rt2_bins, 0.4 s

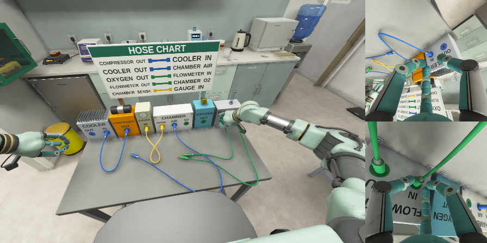R 623 -329 926, 58 15 -80, -9 99 12, 18, tips 0 -34 146, 8 4 147, -8 4 147. L 498 431 1028, 52 -29 -81, 33 94 -12, 18, tips 0 34 147, 8 -4 147, -8 -4 147. Base. Camera 106 -11 1483, 70 -11 -70, -15 -99 0

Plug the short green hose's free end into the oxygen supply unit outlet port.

0 94 153 155 129 128 184 222 128 128 128 128 128 128 128 128 128 128 128 128 128 128 128 224 128 128 128 128 128 128 128 128 128 128 128 128
